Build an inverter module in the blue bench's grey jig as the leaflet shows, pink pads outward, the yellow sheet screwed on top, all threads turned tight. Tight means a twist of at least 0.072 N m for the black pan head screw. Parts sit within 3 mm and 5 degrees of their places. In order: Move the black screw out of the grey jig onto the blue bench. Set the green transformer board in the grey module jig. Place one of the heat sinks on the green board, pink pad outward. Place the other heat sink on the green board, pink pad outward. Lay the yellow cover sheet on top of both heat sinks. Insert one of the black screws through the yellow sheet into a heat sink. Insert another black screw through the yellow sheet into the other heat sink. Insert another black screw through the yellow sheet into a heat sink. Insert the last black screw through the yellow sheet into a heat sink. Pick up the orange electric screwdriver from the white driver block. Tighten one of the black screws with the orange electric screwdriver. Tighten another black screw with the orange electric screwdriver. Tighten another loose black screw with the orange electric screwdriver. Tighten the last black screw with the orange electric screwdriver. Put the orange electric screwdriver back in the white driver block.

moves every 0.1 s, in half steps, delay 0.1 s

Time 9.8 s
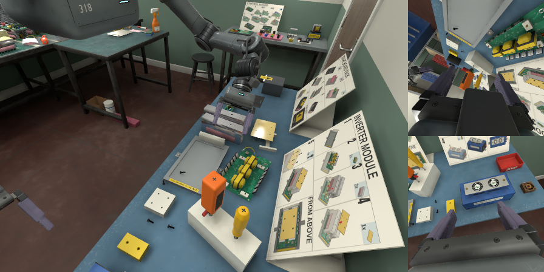C540 R424599285564568464453498412094e342559373 L525601381473566430596524486094e506560492

R522486529500496502460
R542496552501492506460
R557510574501488508460
R567520588501484508500e530520532
R571528592503480508500e536524531
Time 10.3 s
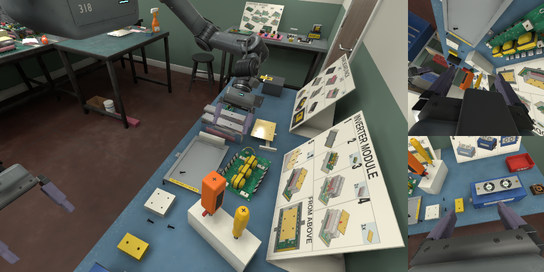C540 R432598295563571468458496409094e343560376 L525601381473566430596524486094e506560492

R571532592503476510460e537524523
R569532592502474512465e538524521
R569534592503474510500
R569536592503472510500
R568536594503472510500e527518497
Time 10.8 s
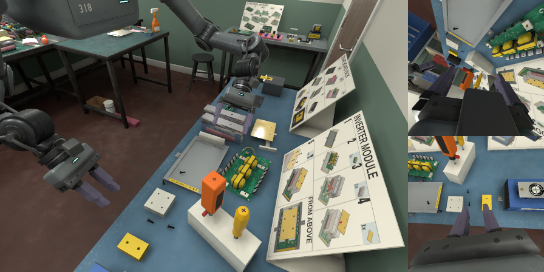C540 R452607321561577483480495402032e355566383 L525601381473566430596524486094e506560492

R569536592503472508500e508514471
R567538591503472506500e494514437
R567538591503472506500e496520405
R565542589503474506500e511524384
R565544587503478504500e532526379
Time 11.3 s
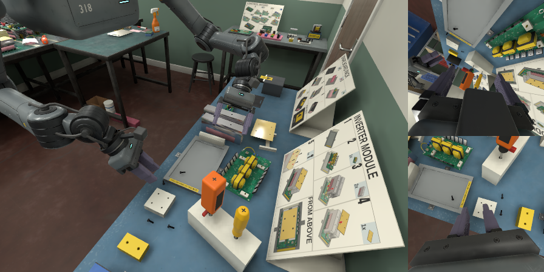C540 R471617346557582501507497400032e357571372 L525602381473566430596524486094e506560492

R562548583504482503500e549526389
R553550572504484503500e559522407
R536548547502490502500e550512430
R521538523502496500500e533504450
R509522509502498498500e517500466
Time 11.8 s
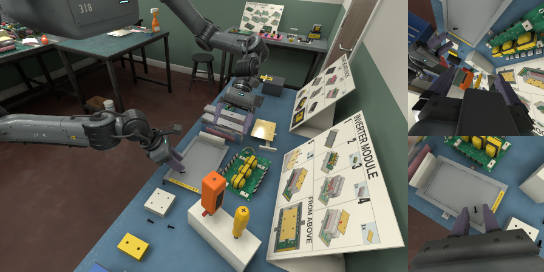C540 R486630366552585512523500403032e369577345 L525601381473566430596524486094e506560492

Re507498477
R500500500500500500500
hold
hold
hold
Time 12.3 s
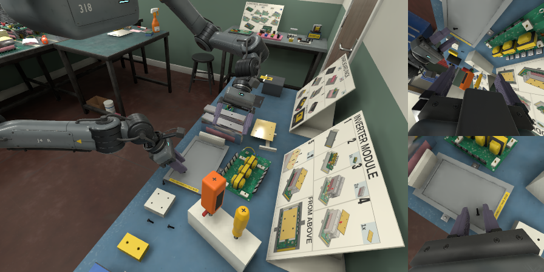C540 R487633367552584513524500403032e372577340 L525602381473566430596524486094e506560492

R500520498500500500497e507498481 L507490495503502496500
R500540498e515496466 L514486488507506491500
R503536496e514496470 L525506475514514484500
R500522498e509496479 L537536465523520475474e558458431
R500512500e506498489 L546566458537532465500e564442394
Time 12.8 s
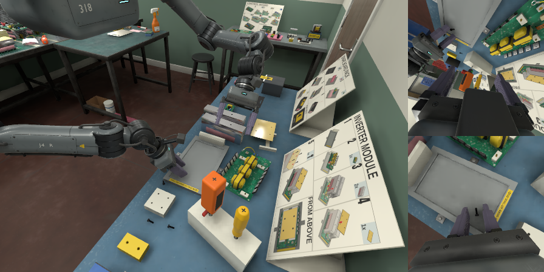C540 R488639367552584513524500403032e374576335 L528601378474572435597518482094e510558486

R500504500500500500471 L554584459546542460500e555436358
L547588464545546464500e540430348
L540586473540540469500e519430355
L530566486529526478500e498456393
L515546496516514488500
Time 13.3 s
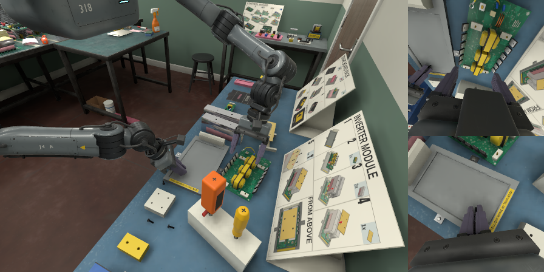C540 R488640367552584513524500403008e374576333 L540623368485595474587501450072e522540451

L502528502507506495500
hold
hold
hold
hold
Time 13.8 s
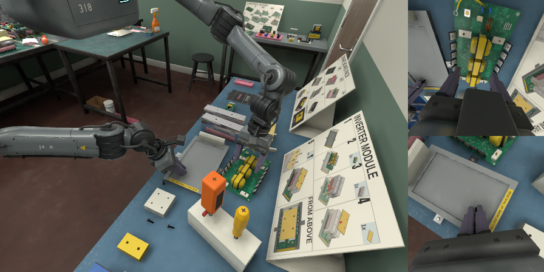C540 R488640367552584513524500403008e374576333 L542629367489598482583499445068e520538442

hold
R500486500e504496482 L498528500
R501466496e508492467 L498556500
R505460476e508492471 L496560497
R512468453500498500500 L500546498500500500460
R522480428500496500500 L502526500500500500460
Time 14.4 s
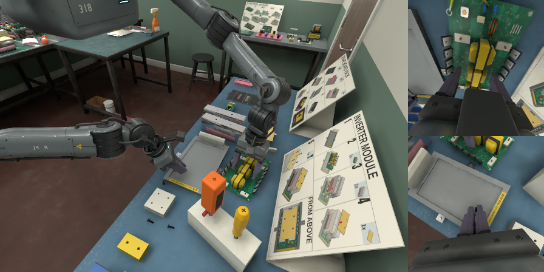C540 R488633363552584513524500403008e375575328 L541639367489598482583500445068e517541438

R526494407500494500500 L502508500500500500460
R527508401502494500500e529490463
R524520408502494500500e528492469 L500500500500500500460
R516532440 L500500500500500500460
R508540467 L500500500500500500490
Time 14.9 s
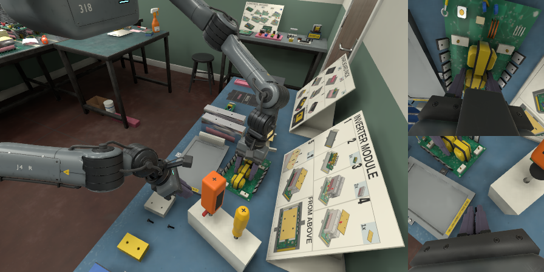C540 R495635339552584516529500404008e381572319 L542642367489598483583500444046e515542436

R504536488498500500500 L500500502500500500490
R503524496498500500510 L500500502500500500490
R500512500
hold
R498502502
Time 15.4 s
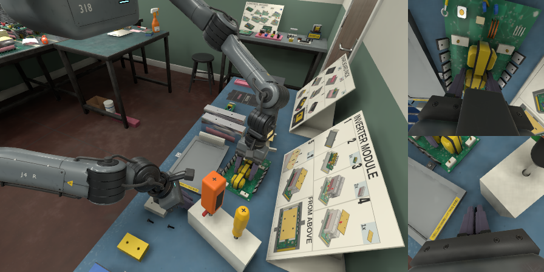C540 R495641337552584516530500404013e383572318 L542642367489598483583500444046e515542436

hold
hold
L500500500
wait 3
R500480500 L500478500
R494460501500504500500 L498458500500496500500
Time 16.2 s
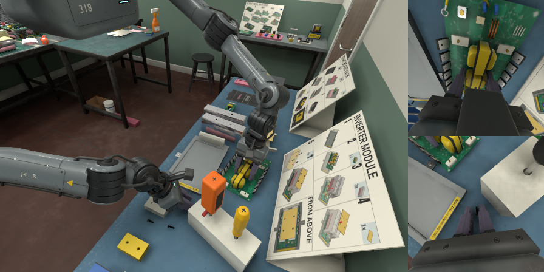C540 R495641337551584516529500404018e383572319 L541641367489598483583500445046e515542436

R471450506500514502500e461492505 L496446499500480500500
R446450513500526502536 L485444504500464500500
R427446515500538502500 L470448510500448500500
R429442507500546502500 L464454511500436500500
R459442491500540500500e448488523 L464460509500430502500
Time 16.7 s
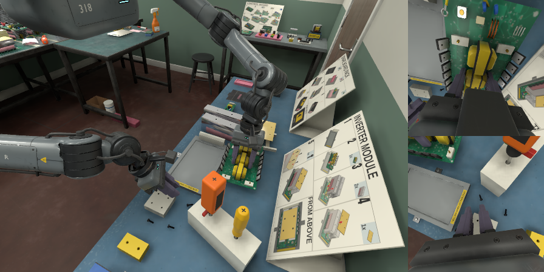C540 R483627339553585504507500400018e370569320 L537628369495598480597500474046e520543449

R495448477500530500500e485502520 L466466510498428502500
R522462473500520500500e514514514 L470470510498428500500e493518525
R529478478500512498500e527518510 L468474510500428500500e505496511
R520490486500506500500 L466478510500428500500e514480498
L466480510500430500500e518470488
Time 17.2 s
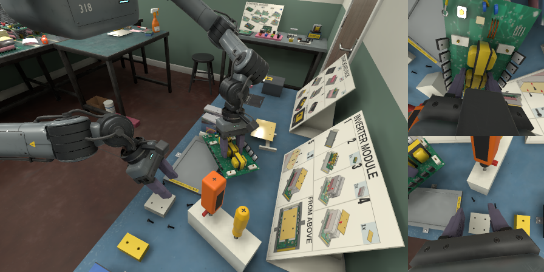C540 R483616334553585492485501401054e367569325 L528620372509598481591500542046e519548458

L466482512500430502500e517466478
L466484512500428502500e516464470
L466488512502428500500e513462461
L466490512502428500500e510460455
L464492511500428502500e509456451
